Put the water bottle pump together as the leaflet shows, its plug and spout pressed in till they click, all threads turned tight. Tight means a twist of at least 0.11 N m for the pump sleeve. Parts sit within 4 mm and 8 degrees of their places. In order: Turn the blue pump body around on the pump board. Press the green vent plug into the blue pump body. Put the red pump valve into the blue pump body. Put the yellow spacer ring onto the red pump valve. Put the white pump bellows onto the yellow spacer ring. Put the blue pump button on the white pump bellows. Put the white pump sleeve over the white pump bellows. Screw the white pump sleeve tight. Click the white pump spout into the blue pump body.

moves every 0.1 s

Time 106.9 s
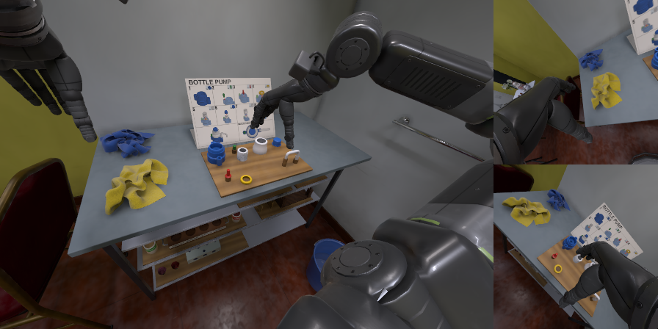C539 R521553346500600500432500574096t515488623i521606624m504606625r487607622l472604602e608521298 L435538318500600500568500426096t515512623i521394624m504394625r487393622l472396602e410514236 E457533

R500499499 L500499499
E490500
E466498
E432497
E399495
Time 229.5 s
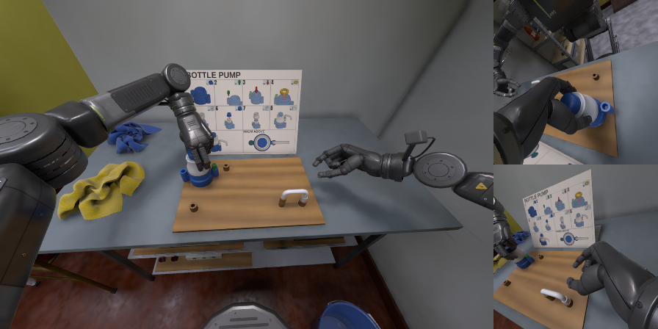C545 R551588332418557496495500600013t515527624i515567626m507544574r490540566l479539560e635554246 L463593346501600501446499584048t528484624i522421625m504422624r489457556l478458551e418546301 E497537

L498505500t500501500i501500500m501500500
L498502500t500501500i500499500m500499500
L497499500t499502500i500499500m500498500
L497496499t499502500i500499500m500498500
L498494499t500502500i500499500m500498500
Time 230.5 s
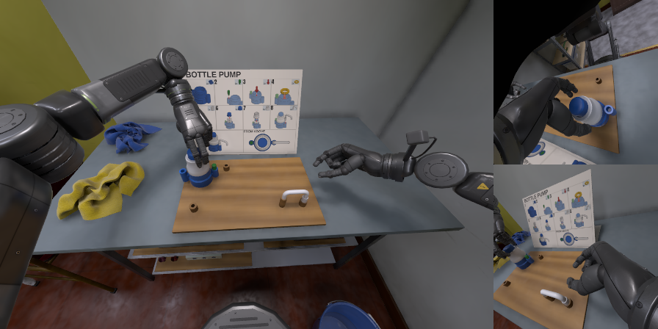C545 R552588332418557496495500600013t515527624i515567626m507544574r490540566l479539560e636554244 L463585345500600501446499584075t519498625i523406625m506409625r490460562l478461555e419542300 E497537

L523468491500480500500l500499503e493482494
L534479486500471500500r500500502l500500502e485488493
L538488485500467500500r500500502e481490490
L537494486500465499500
L536498487500464499500l501500501
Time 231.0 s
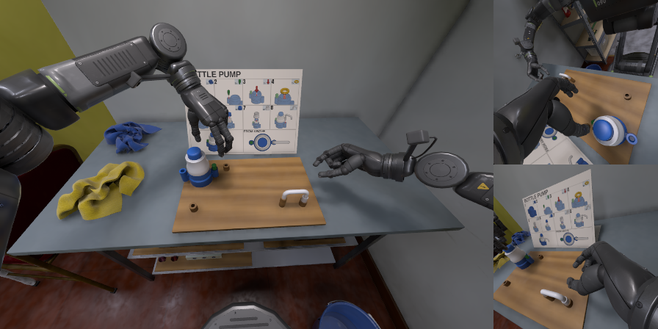C545 R552588332418557496495500600013t515527624i515567626m507544574r490540566l479539560e636554244 L478573340498600501415498552074t516497625i524408625m506409625r490460566l478461559e413535296 E497537

L533500487500464499500
L532502487500465499500e487485489
L531502488501465499500
L530502488501465499500
L529504488501464499500e504471490
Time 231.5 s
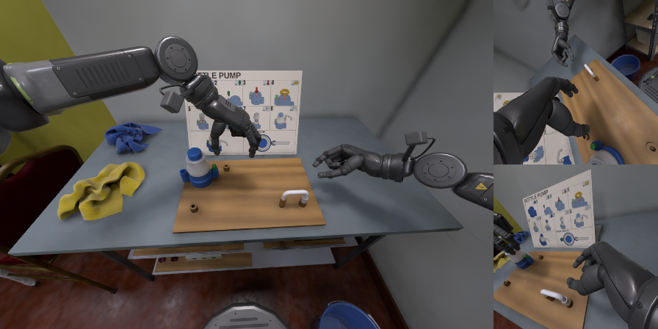C545 R552589332418557496495500600013t515527624i515567626m507544574r490540566l479539560e636554245 L494575335498600500400498496074t516497625i524408625m506409625r490460566l479461560e407528292 E497537

L529504489500464499500e512462488
L529504489500465499500e523455487
L530504488500465499500e536448484
L530505488500465499500
L529506488500464500500e558450479
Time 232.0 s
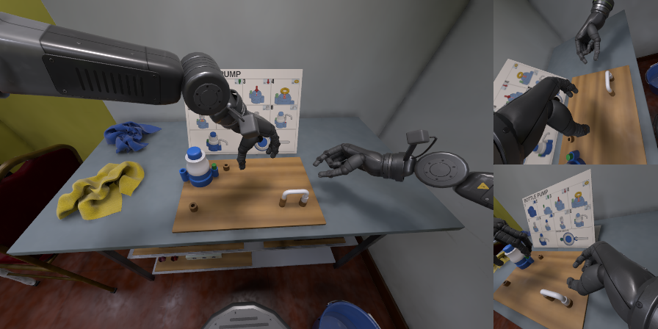C545 R552588332418557496495500600013t515527624i515567626m507544574r490540566l479539560e636554245 L509577329499600499419499441074t516497625i524408625m506409625r490460566l479461560e421505284 E497537

L529507488500464500500e559465485
L530508488500464499500e554483494
L532509488500464499500e551499504
L534511488500464499500e550511511
L535513487501465499500e552519514
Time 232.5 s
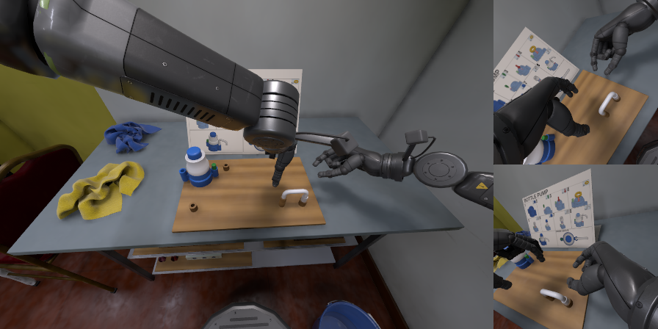C545 R551588332418557496495500600013t515527624i515567626m507544574r490540566l479539560e635554245 L524581324499600499466499406074t516497625i524408625m506409625r490460566l479461560e446498282 E497537

L535516487501468499500e552525515
L529518488500474500500e545528514
L519517492500482500500e531527513
L509513495500489500500e518521510
hold
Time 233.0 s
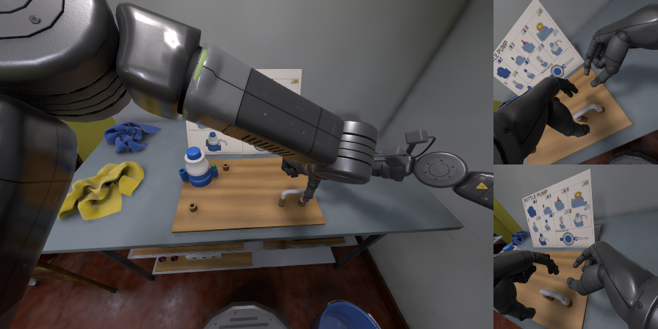C545 R551588332418557496495500600013t515527624i515567626m507544574r490540566l479539560e635554245 L536589319500600499504499400074t516497625i524408625m506409625r490460566l479461560e463509289 E497537

hold
hold
hold
L499501500t499498500i500503500m501503500
L500503500t499496500i500505500m501505500e499509506
L500506500i500505500m500505500e499512508
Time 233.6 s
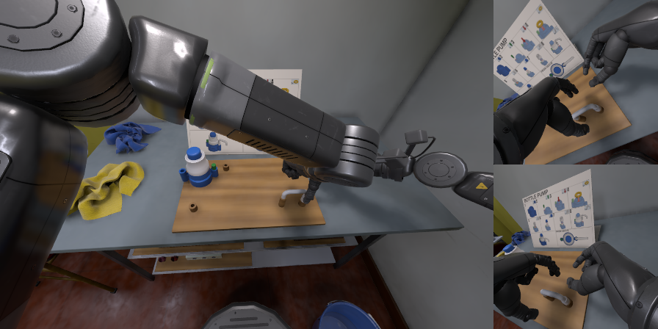C545 R551588332418557496495500600013t515527624i515567626m507544574r490540566l479539560e635554245 L536591320500600500505500400069t515496625i524411625m507412625r490460566l479461560e464511290 E497537

L499507499500500499500t500496500i500505500m500505500e499514509
L499508499t500496500i500505500m500505500e500512507
L499508499i500505500m500505500e501513507
L499507499t500496500i500505500m500505500e501513507
L499505499501500500500t500496500i500505500m500505500e500511506
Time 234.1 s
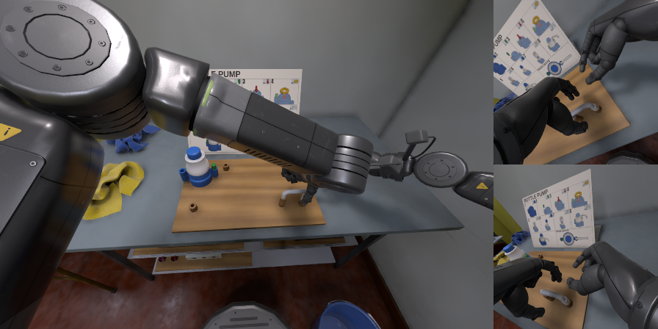C545 R551588332418557496495500600013t515527624i515567626m507544574r490540566l479539560e635554245 L536594320500600499505499400057t515491625i524418625m506419625r490460566l479461560e463517294 E497537

L499504499t500496500i500505500m500505500e500512506
Lt500496500i500505500m500505500e501511505
Lt500496500i500505500m500505500
L499499499t500496500i500505500m500505500
Lt500495500i500505500m500505500
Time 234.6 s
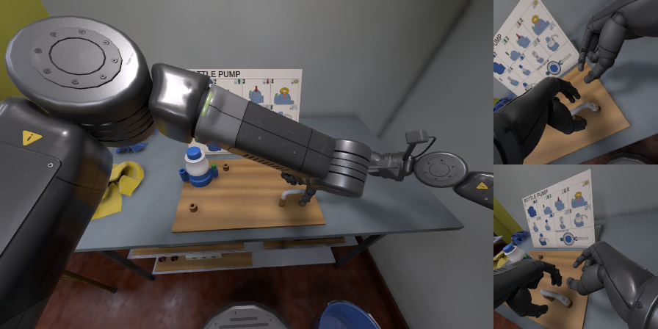C545 R551588332418557496495500600013t515527624i515567626m507544574r490540566l479539560e635554245 L536596320500600500505500400042t515484625i524427625m506427625r490460566l479461560e462520295 E497537

Lt500495500i500505500m500505500
Lt500495500i500505500m500505500
Lt500495500i500505500m500505500
Lt500495500i500505500m500505500
Rt500499500i500501500 Lt500495500i500505500m500505500
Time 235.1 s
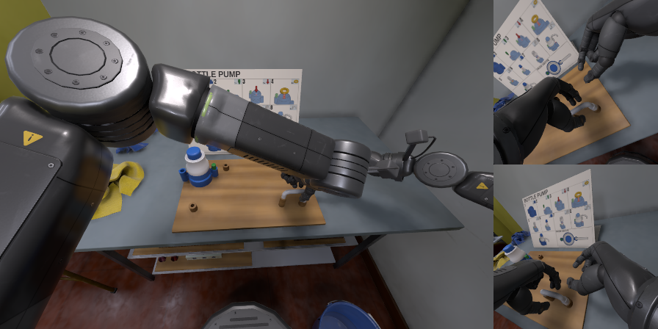C545 R551588332418557496495500600013t515527624i515567626m507544574r490540566l479539560e635554245 L536596320500600500505500400026t515477625i524435625m506435625r490460566l479461560e462521295 E497537

Rt500493502i500509502m499500508 Lt500494500i500505500m500505500
Rt499480502i501521502m498505527 Lt500494500i500506500m500505500
Rt500468500i504529500m497531545 Lt500494500i500506500m500505500
Rt500469497i508528497m498552540 Lt500494500m500504500
Ri507518497m499549522 Lt500494500
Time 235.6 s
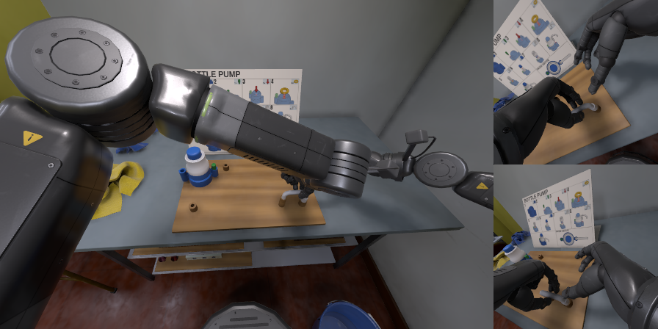C545 R551588332418557496495500600060t515502626i518593627m502560614r490540566l479539560e635554245 L536596320500600500505500400011t515469625i524443626m506442626r490460566l479461560e462521295 E497537

Rt500491498m504534504 Lt500498499
Rm503516499 Lt500495498i499504498m500503498r500500498l500500499
Lt500496498r500500497l500500497
Lt501492498i499505499m500505498r500500497
Rt500504501i500496500m500495500 L499496499t502484495i499507498m499507497r500500497l500500497
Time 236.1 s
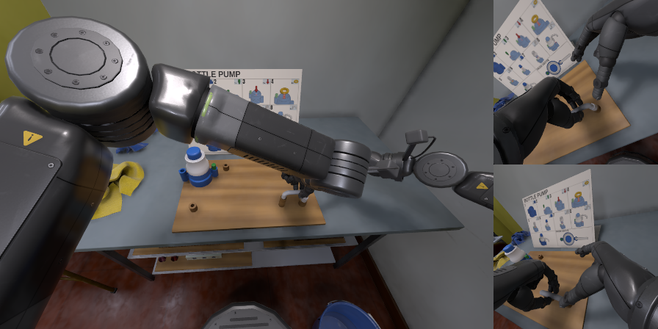C545 R551588332418557496495500600096t515488623i523604625m506606625r490540566l479539560e635554245 L536596320500600500505500400008t515467624i524444625m507444625r490460564l479461557e462521295 E497537

Ri500495500 L499489499t502478493i498510497m499510496r500500497e497505503
Rt500505501m500495500 L498482497r500500497l501499498e492507505
Rt500504501i501501499m500496500 L496477491i497510496r500500497l501499498e492509506
Rt500503500i501503498 L490472485500499500500t502481493m499510495l501499498e489506505
Ri501504498 L479466482t502482493i498510496m499509495r500499497l500500498e478503505
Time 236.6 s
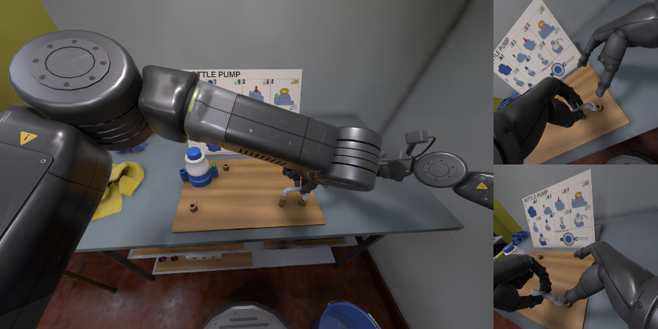C545 R551588332418557496495500600088t515494625i523595627m506599625r490540566l479539560e635554245 L536589318500600500506500400006t515465624i524445626m506444625r490460560l479460554e458523297 E497537

Rt500503500i500507498m500498500r500500499 L466463485500498500500t502483494m499509496l500500498
Rt500499500i500508498m501500500 L455463492500498500500l500499498e459481495
R494497500t500499500i500504498m500501500 L450466498500497500500t502481493r500499499e453477491
R483496502500500501500m500501500 L446470502l500499499e449483490
R469495504500500502500i500498499 L445475506499497500500e448491490
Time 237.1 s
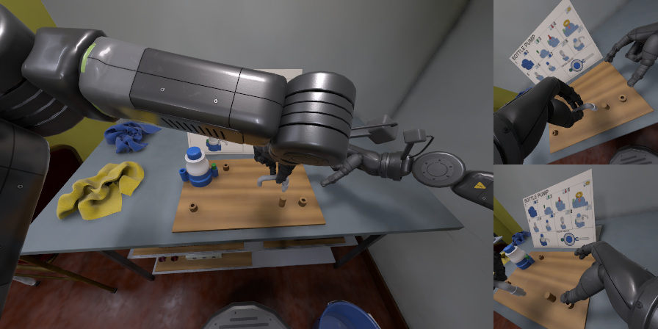C545 R549588333418557496495500600089t515495624i523599626m506598625r490540566l479539560e635553247 L515572314501600500509500400006t515466624i524445625m506445626r490459557l479459551e438517296 E497537

R456493507500500503500e490487534 L444478510500497500500t502482494r499499499e448495488
R448491509500500503500 L445481511500497500500e449497485
R446490510500500504500 L444483512500497501500
R445491509500500505500 L444486514500497501500
R445492508499501506500 L444489515500497500500t502483494i498508497m500508496r500499500
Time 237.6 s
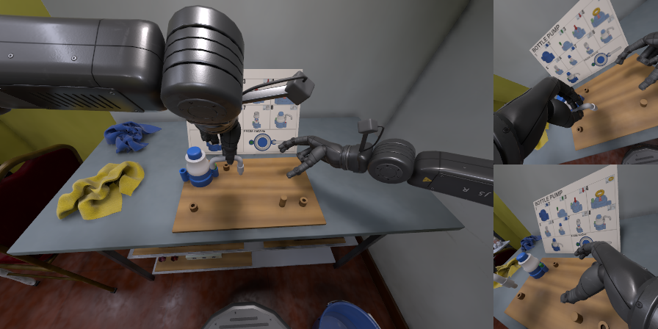C545 R526584337415552495495500600088t515495624i523598625m506598625r490540566l479539560e628547266 L489563320500600500514500401006t515466624i524445625m506445626r490458556l478458551e413516288 E497537

R445492509499501506500 L444492517500497500500
R446492510500501506500 L444497518500497500500t502484495
R446493510500501506500 L444502520500497501500e461515478
R446495509500501506500 L446508521500497501500
R445496508500500506500 L449515522500497500500
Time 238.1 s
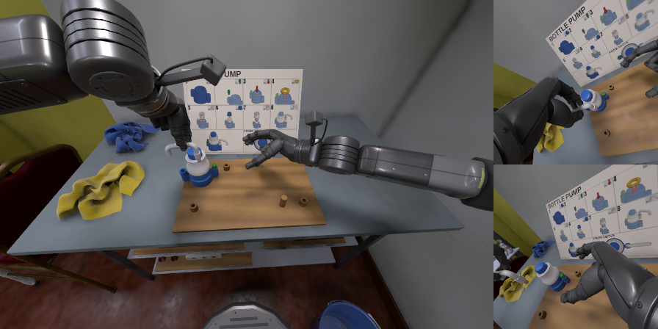C545 R500581342410544496495500600088t515495624i523598625m506598625r490540566l479539560e615557285 L462563329500600500519500402006t515466624i524445625m507445625r490457556l478458551e392524278 E497537

R446499508500500505500 L454525523
R450502507500501504500e460523528 L462533522500498500500
R461505504500501503500 L474537518t502485495i498507497m499507496
R474506501 L486534513501498501500
R489504499 L495526507
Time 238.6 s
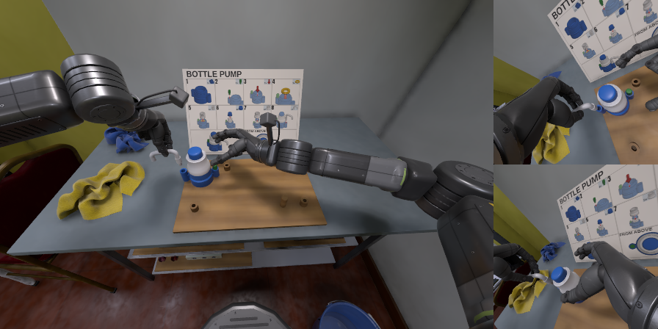C545 R478582345408538496495500600088t515495624i523598625m506598625r490540566l479539560e598568297 L446578339501600499522499402006t515466624i524445625m507445625r490457556l478458551e383535274 E497537

L499516503t502482494i498509497m499508496
Lt502480493i498510497m499509496
L501501500i498510496
hold
Lt502482494
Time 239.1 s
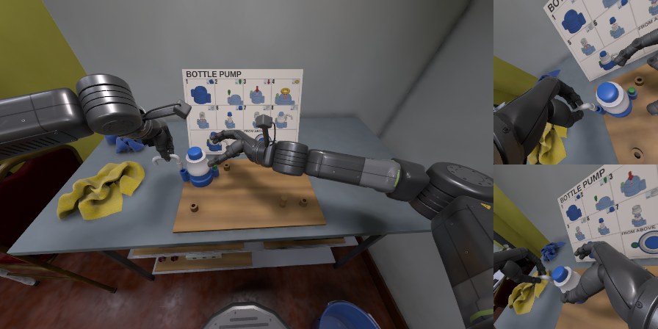C545 R477583345408538496496500600088t515495624i523598625m506598625r490540566l479539560e597569297 L445583340500600500522500403006t515466624i523445626m506445625r490457556l478458551e383537274 E497537

Lt502483494i498509497m499508496
hold
L501498499
R502498499 L502497499
hold
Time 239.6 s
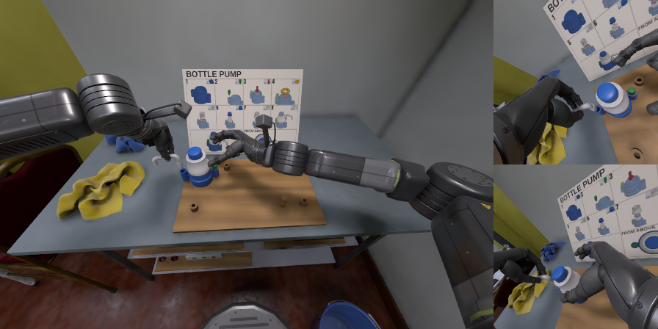C545 R477583345408538496496500600088t515495624i523598625m506598625r490540566l479539560e597569297 L446583340500600500522500403006t515466624i523445626m505445625r490457556l478458551e383537274 E497537

Lt502484494i499509496
Lt502484495
Li499508497
R500499499t500502500i500497500m500498500 Lt502480493i498509496m500509495
R497501499t500505500i500494500m500495500 L500501500498502499500
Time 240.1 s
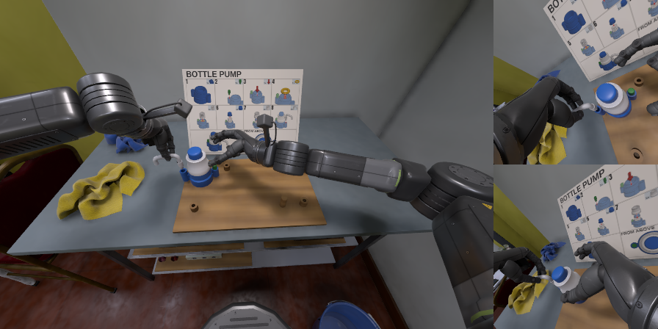C545 R478583345408538496495500600088t515495624i523598625m506598625r490540566l479539560e597569297 L446582340500600500522500403006t515466624i524445625m505445625r490457556l478458551e383537275 E497537

R493503499500500501500i500494500m500495500 L499504502497503498500
R488507499t500505500i500494500m500495500 L499506503497503498500
R484509499t500505500i500494500m500495500 L499508501t502479492i497510496
R481511498t500505500i500494500m500495500 L501507500
R480511498t500505500i500494500m500495500 L501507499t502478492m499510495
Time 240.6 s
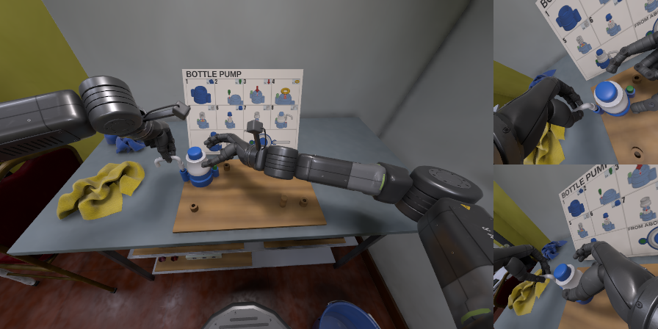C545 R472586345407537496495500600070t515504624i523587625m506590625r490540566l479539560e592573299 L446586341502600497519496402006t515466624i523445625m506445625r490457556l478458551e383539274 E497537

R483510498t500504500i500494500m500495500 L501506499i498511496
R486508499t500504500i500494500m500495500 L500506498
R491505499t500504500i500495500m500495500 L500504499
R493503498t500504500i501500500m500495500 L501501499
Rt500504500i500501500m500495500
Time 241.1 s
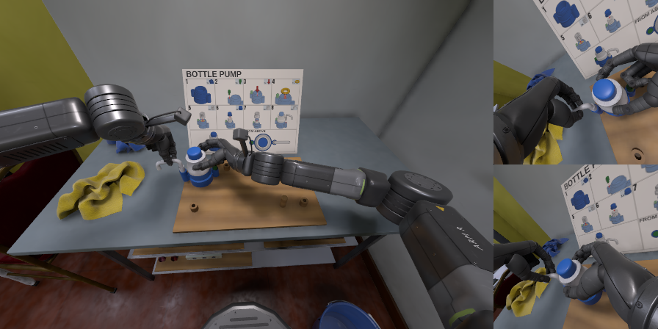C545 R465591344407537496496500600057t515510624i524581625m506582625r490540566l479539560e586578300 L445588341502600497519496402006t514466624i523445626m505445625r490457556l478458551e382540275 E497537

Rt500504500m500495500 Lt503480493
Rt500499500m500499500
Rt500507499i500496500m500497499l500500499 Li499510496m500509496
R500499499t501517498i500491499m500492498r500500497l500500497
Rt502524496i499488499m500488497l501500497
Rr500500497 Lt502481493
R501499499t503532493i499484498m499484496r500500497l501501498 Lt502482494i497509497m500508496
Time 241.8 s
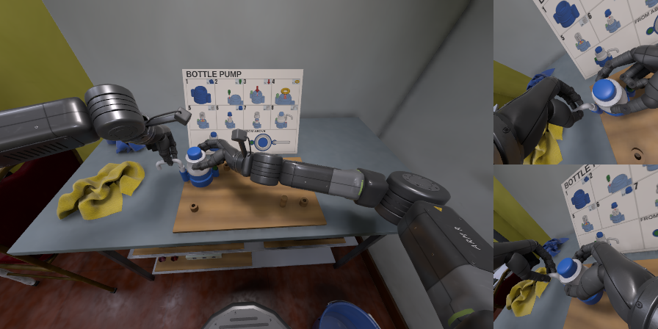C545 R465591344407537496495500600052t515513624i524580625m507580625r490540562l479540556e586579300 L446588341502600497519496402006t515466624i524445625m505445625r490457556l478458551e383540275 E497537

R501500499t505548484i498475495m499476493l500500498 L501500499t501483494
R501501499t505550482i498474494m499475492r500500497l500500498
R500502499t505552479i497471493m499472491r500500497l500500498e499508498 L501501499t502484494
R500505499t505552479l500501498e498511497 L501503499t502485495i499509496
R500508499r500501498l500501498e498511497 L501504499m500507496
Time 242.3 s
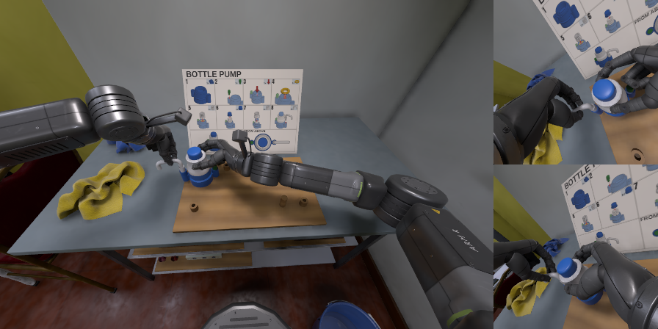C545 R465591345407537496495500600050t516514624i523579625m506580625r490540558l479541553e585581300 L446589342502600497519497402006t514466624i524445625m505445625r490457556l478458551e382541275 E497537

R500511499e498509497 L501506499t502481494m500508496
R500513499e498512496 L501510499t503478492i498511496m500510495
R500515500499500499500r499501499l500501499e497514496 L502512499t503475490i497513495m500511494
R499516500e497515496 L502514499
R499516500e497513496 L502515499i497512495
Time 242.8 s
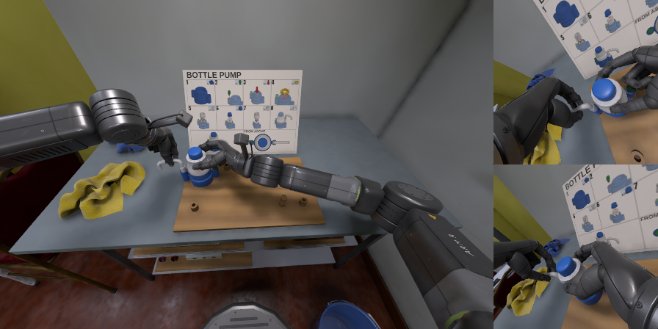C545 R465592346407536496495497600050t519515624i524580625m507580625r490541557l478542551e585585300 L446590343502600498520498402006t514466624i524445625m507445624r490457556l478458551e382541276 E497537

Rt502552479r500502499 Lt504474490
Lt504472488i497513494m499512494
Lm498513494
Lt504471488i496514494m498513494
Rt501550480i497471493m498473491
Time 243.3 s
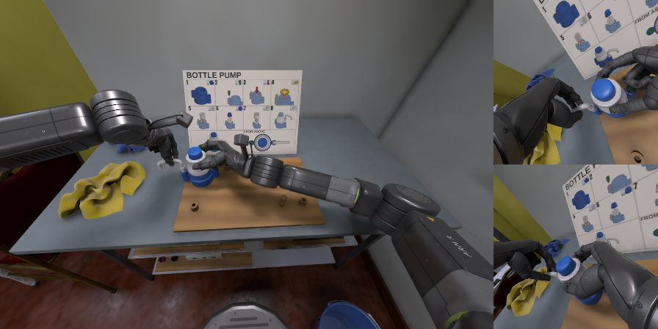C545 R465592346407535496495497600050t520515624i525580625m507580625r490543556l478542551e585586299 L446590343502600499520498402006t513466624i524445625m505445624r490457556l478458551e382542277 E497537

R499514500t500543485i497475495m498477493l500500499 L501511499t505473489i497513494m500513494
R499512500t499536490i497479496m498480495 L501509498t505475490i499512495m500512495
R499508500t498532492i497482497m498482496 L500506498t504477491m500511495
R499505500t497529493i497483497m498484496 L500503498t504477492i498511496
R499503500t497527494i497484498m499485497 L501500499t503478492m498510495
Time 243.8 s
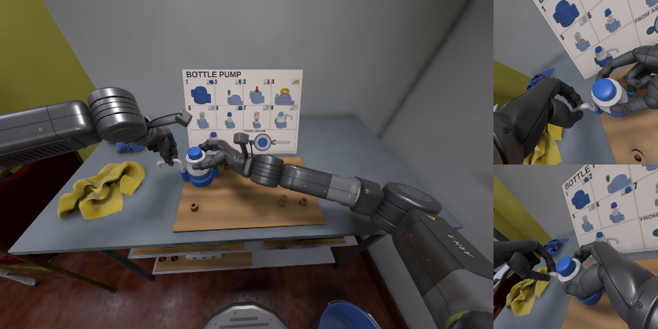C545 R465592345407536496495498600051t519514624i525580625m507580625r490543556l478542550e585585299 L445589342502600497519497402006t514466624i524445625m508444625r490457556l478458551e382541276 E497537

R499502499t498526495i498486498m499486497 L501497499t503479492m498510496
R499501499t499525495i498487498m499487497 L501496499i498511496
R499501499t500525496m499488498 L500494498t503479493
Rt500524496i498488499
Rt501524496i499489499m499489498
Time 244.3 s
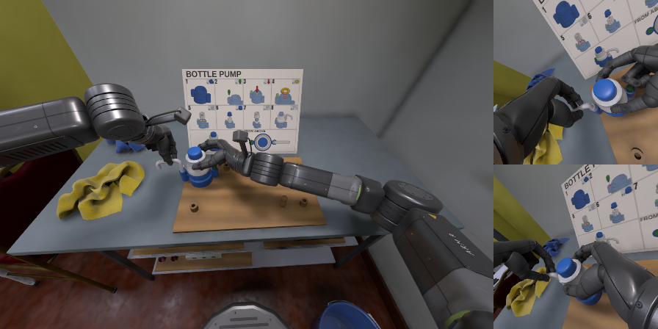C545 R465591345407537496495499600052t517512624i524579625m507579625r490543556l478542550e585584299 L445588341502600497519496402006t515465624i524444626m506444626r490457556l478458551e382541275 E497537

L501496499t502482494i497510496m499510495
Lt501485495i498509497m499508496
Rt501523496 Lt501487496i498508497
Lt501488496m500507497
Rt501514499i499493500m499493499 L501499499t500492498i499505498m500504498
R500501499t500502500i500499500m500499500 L501502499t500498500i500501500m500501500
Rt500499500i500501500m500501500 L501504499t500501500i500499500m500499500
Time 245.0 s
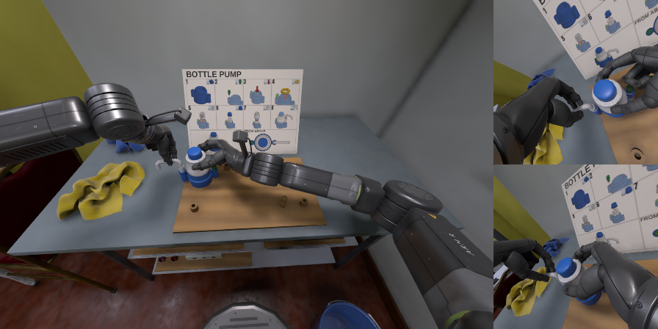C545 R465591345407537496495499600053t518511625i525579626m507580626r490543556l478542550e585584299 L446588341502600497519497402008t514467625i524444626m506444626r490457556l478458551e382541275 E497537

R500500499t500499500i500502500m500502500 L501502499i500498500m500498500
R500498499t500499500i500502500m500502500 L501500499t501501499i500497500m500497500
Rt500498500i500503500m500502500 L501497499t501501499i500497500m500497500
R504495499t499494500i500507500m500507500r500499502l501499502 L501493499t501506500i500492500m500492500r500501502l500501502
R511491500t498490500i499511500m500511500r500499504l500499503 L501485499t501511500i500487500m500488500r500503504l500501503
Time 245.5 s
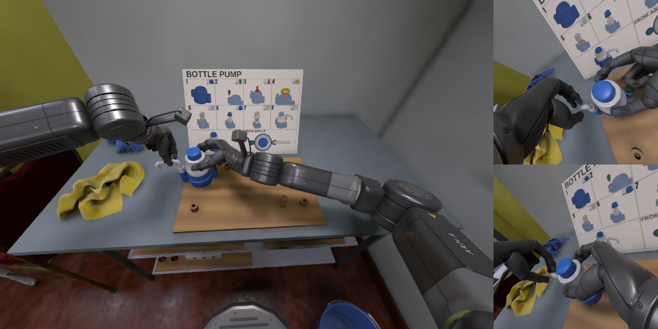C545 R465591344407537495495500600061t517508625i525584626m507584626r490543556l478542551e585583299 L446588341502600497519496402016t514470624i524439626m506439626r490457557l478459551e383541275 E497537

R520485500t498486500i499515500m499515500r500497505l501498506 L499478499t501514500i500484500m500485500r500502506l501503504
R528480501t499488500i499513500m499513500r500499506l501498504 L494473498t500510500m500489500r500501504l501501505
R532477500r500500504l500500502 L487471497
R534476501t500498500r500501503l500500502e518485494 L480469495r500500502l500500503e491490485
R533476500r500500502l501499502e529472491 L476469494r500500502e490491482
